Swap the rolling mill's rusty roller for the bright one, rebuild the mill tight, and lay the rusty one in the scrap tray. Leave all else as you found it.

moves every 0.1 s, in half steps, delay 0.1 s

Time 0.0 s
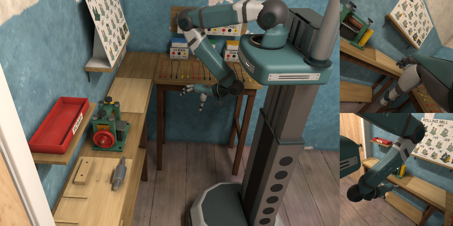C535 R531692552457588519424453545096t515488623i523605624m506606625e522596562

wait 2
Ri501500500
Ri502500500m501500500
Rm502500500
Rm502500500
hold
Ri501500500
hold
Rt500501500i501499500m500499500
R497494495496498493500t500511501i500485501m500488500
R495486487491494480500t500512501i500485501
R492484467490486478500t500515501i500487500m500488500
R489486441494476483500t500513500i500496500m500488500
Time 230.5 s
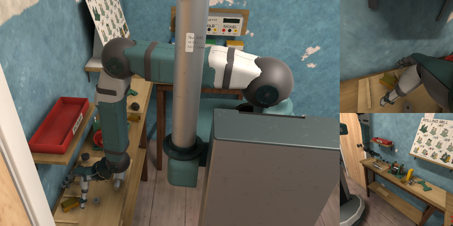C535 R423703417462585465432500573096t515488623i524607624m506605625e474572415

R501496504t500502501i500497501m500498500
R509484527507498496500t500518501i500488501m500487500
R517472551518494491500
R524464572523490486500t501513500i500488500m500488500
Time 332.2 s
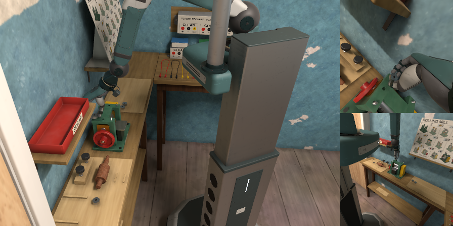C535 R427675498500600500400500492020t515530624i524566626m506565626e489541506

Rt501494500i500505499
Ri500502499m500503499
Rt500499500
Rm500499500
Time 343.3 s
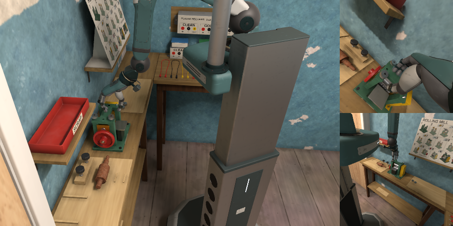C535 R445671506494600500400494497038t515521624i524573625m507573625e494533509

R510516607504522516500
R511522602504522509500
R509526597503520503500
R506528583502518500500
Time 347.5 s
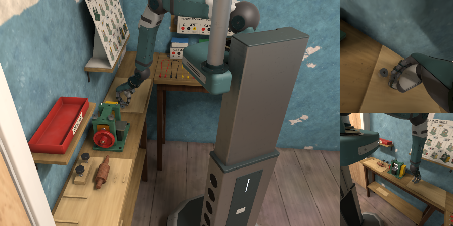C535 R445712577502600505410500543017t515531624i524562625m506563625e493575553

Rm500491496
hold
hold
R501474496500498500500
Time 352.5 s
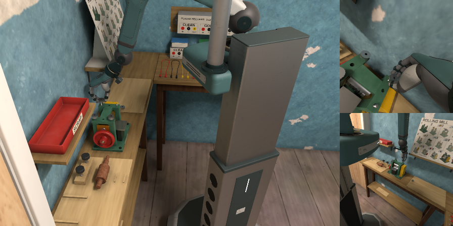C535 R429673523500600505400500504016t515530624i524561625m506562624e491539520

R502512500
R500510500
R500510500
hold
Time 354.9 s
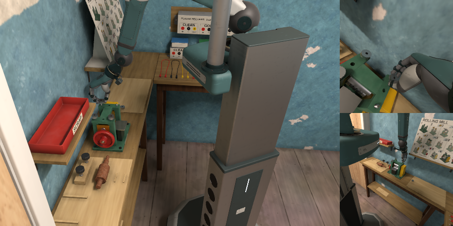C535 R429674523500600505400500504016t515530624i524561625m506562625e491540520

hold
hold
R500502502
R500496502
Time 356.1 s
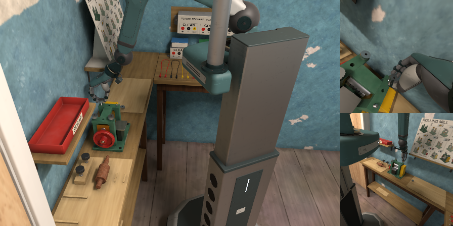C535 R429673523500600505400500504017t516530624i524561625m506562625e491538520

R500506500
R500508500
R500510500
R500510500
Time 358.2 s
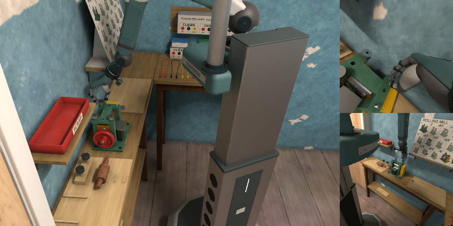C535 R428675523500600505400500503016t514531624i524561625m507563625e490540520

R502498501
R500498502
hold
R500500500
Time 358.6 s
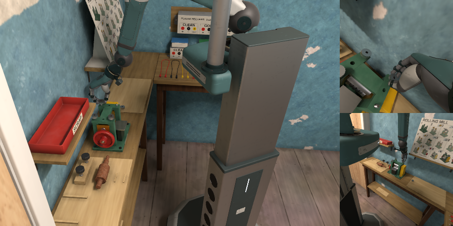C535 R428675523500600506400500503016t516530624i524562626m506562625e490540520

R498500500
R500500500
R502498500
R501498498
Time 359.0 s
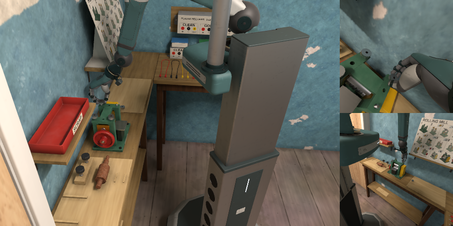C535 R428675523500600505400500503016t516530624i524561626m506562625e490540520

hold
hold
R502502500
R502504500
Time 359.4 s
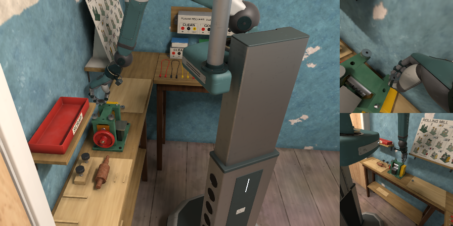C535 R428675523500600505400500503016t516530624i524561625m506562625e490540520

hold
hold
hold
R502500500t501514496i498492497m500493497
Rt500505499i499497499m500498499
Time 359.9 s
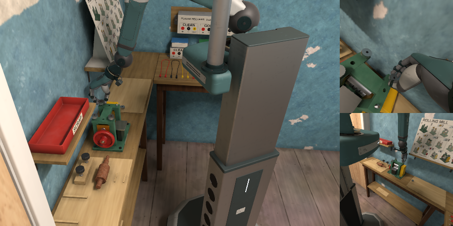C535 R428675523500600505400500503016t516530624i524561625m506562625e490541520

Rt500499500i500501500m500501500
Rt500497500i500503500m500503500
Rt500495500i500505500m500504500
Rt500491500i500510500m500508500
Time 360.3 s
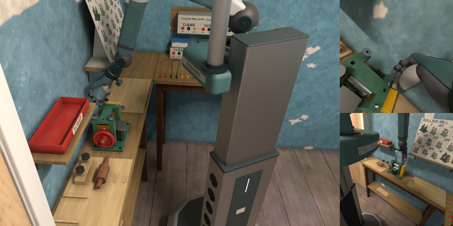C535 R428675523500600505400500503021t516528624i524564626m506565625e490541520

R500500500t500495500i500508500
Ri500504500m500504500
hold
hold
hold
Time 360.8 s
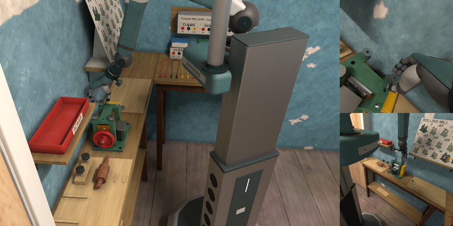C535 R429675523500600505400500503034t516522624i524572626m506572625e490541520

hold
R508476500500500502500t499498500i500502500m500501500
R522456499500502506500
R559470498499502515500
R591496500499504523500t500499500m500501500
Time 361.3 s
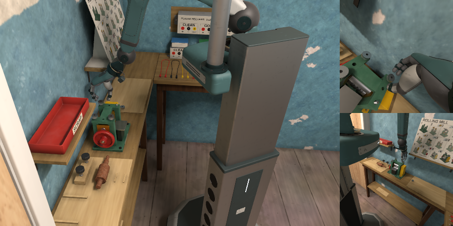C535 R432670523496600505400496504037t515521624i524573626m506573625e492536520

R593518518499510523500
R578530540498516517500
R543536557498518507500
R508536564497516497500
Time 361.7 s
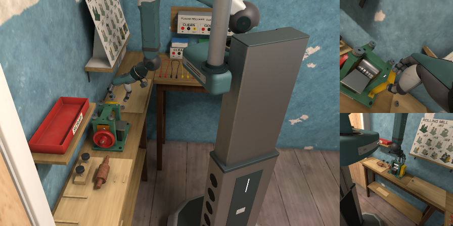C535 R450674528483598506402482513038t515521624i524574626m506573625e492538523

R488538567498516492500
R483544572498516490500
R482554579495518489500
R481564583495520489500
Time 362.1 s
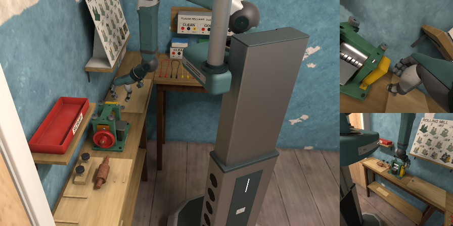C535 R447683543489599505404488525038t515521624i524574626m506573625e490545533

R484570584496518491500
R489574579496518491500
R493570570496516493500
R496560559497512495500
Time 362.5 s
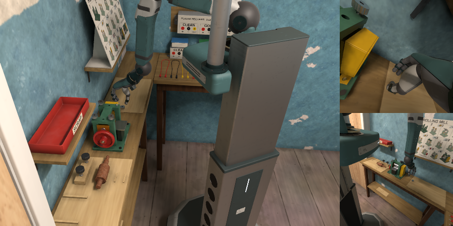C535 R444699560497600502408497539038t515521624i524574626m506573625e490559544

R497540540497508497500
R499522523500504498500
R499510511
hold
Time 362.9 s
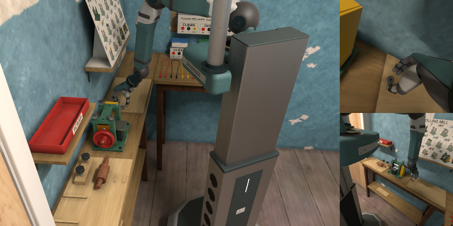C535 R443707567500600500410500544038t515521624i524574626m506573625e490569549

hold
hold
R499510502
R497522505500502500500
R499524504
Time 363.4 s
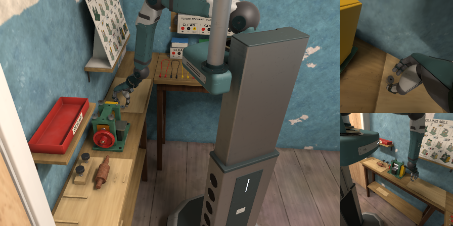C535 R443708568500600500410500543038t515521624i524574626m506573625e490570549

R500518502
R500510500500500500500
hold
hold
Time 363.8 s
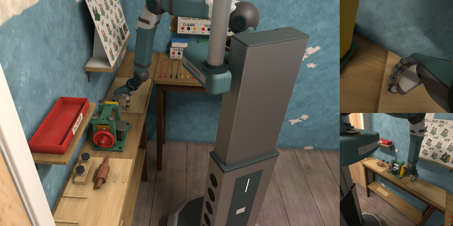C535 R443712568500600500410500544038t515521624i524574626m506573625e490574549

hold
Rt500505500i500494500m500495500
hold
Ri500494500m500495500
Rt500504500i500494500m500495500
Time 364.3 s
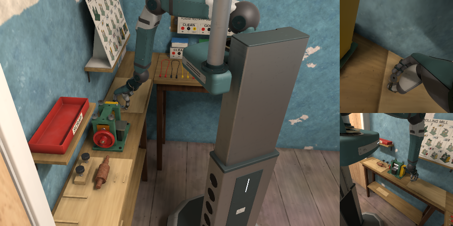C535 R443712568500600500410500544030t515524624i524569626m506569625e490574549

Rt500503500i500494500m500495500
Rt500504500i500494500m500495500
Rt500504500i500494500m500495500
Rt500499500i500499500m500495500
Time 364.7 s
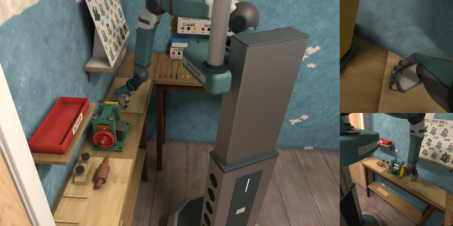C535 R443712568500600500410500544021t515528624i524563626m506564625e490574549

Rt500499500m500495500
Rt500505499i499495499m500498499
Rt501514497i499492498m500497498
hold
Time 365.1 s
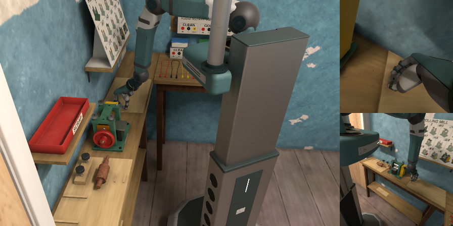C535 R443712568500600500410500544019t515527625i524561626m506561626e490574549

Rt502515496i499493497m500496497
Ri498492497m500494497
Rt502515496
hold
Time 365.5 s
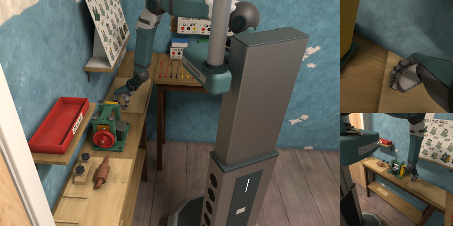C535 R443712568500600500410500544017t515529624i524560626m506561625e490574549

hold
R501474498
R500448490500498502500
R499430469504494507500
R500422451505490511500t502515495i499491497
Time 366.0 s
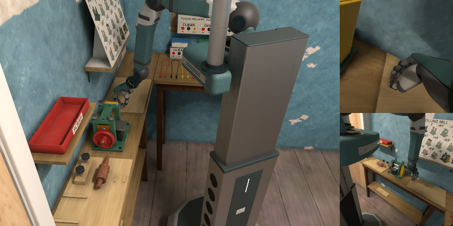C535 R443707567499600500410499544017t515529624i524561626m506561625e490569549

R505420435505488511500t503517495i498490497m499493498
R511424429505486513500t503519494i498489496m499492497
R522432424505486513500t503519494
R533440418503486514500i498488496
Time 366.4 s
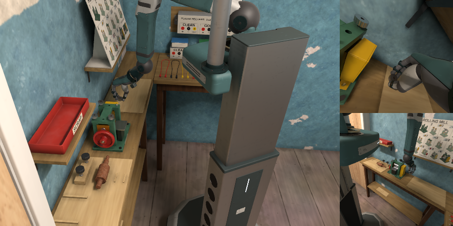C535 R444690555490599504407489535016t515529624i524561626m506561625e490553541

R540448414503484514500
R540454414503482512500
R524458416500482502500
R504462423498482490500
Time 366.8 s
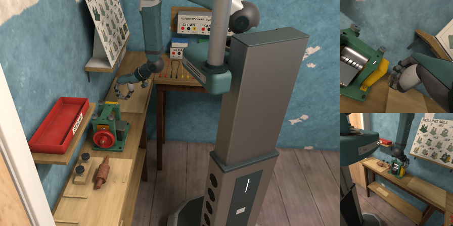C535 R451677537479598506405479523016t515530624i525560626m506560625e491544531

R479472441495486479500
R461484460495490470500
R463498476496494474500
R476508487498498484500
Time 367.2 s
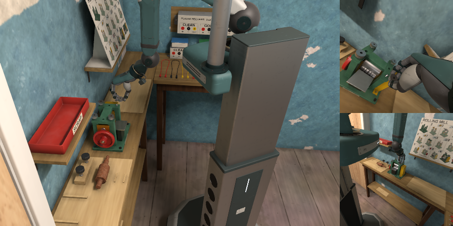C535 R449671524493600501401493513015t515530624i525560626m506560625e494534522

R490508492498498492500
hold
R500500500
hold
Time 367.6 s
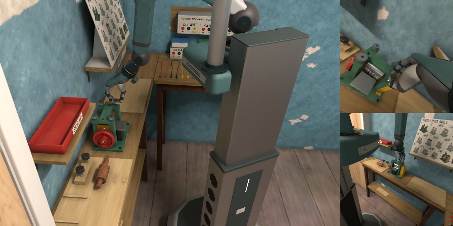C535 R446673522501600500401501512015t515530624i525560626m506560625e494534521

hold
hold
R500500498
R500502498
R498508500
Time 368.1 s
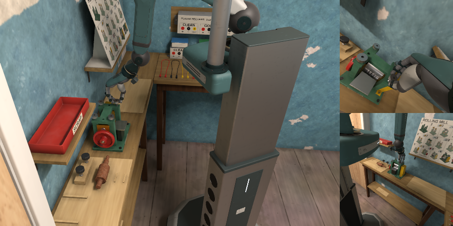C535 R446673522500600500401500512015t515530624i525560626m506560625e494534520

R498510500
R500510500
R502510500
Ri497488496m500494498
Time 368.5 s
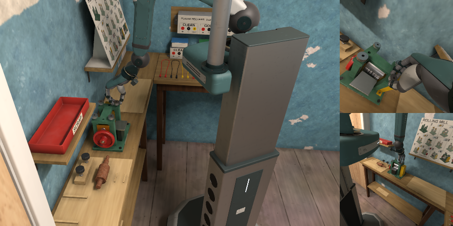C535 R445675522500600500401500512015t515530624i525560626m506560625e493536521

Rt503516495i497489496m501495498
Rt503518495i497489496m501494498
Rt503516495i498490496m501495498
Rt502513496i498492497m500496498
Rt501505499i499497499m500498499
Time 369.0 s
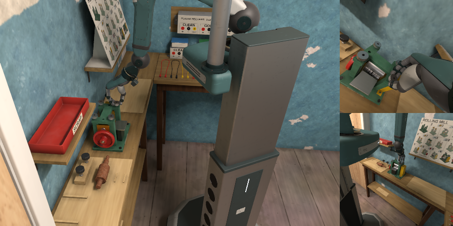C535 R445675522500600500401500512016t515529624i524560625m506561625e492537521

Rt500499500i500501500m500501500
Rt500497500i500503500m500503500
Rt500495500i500505500m500505500
Rt501492500i500512500m500511500
Rt501495500i499510500
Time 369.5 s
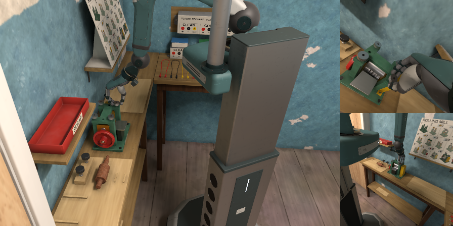C535 R445675522500600500401500512024t514525624i524564626m506565625e492536521

Rt501498500i499506500m500505500
hold
Rt500501500i500499500
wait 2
R502484501500500502500
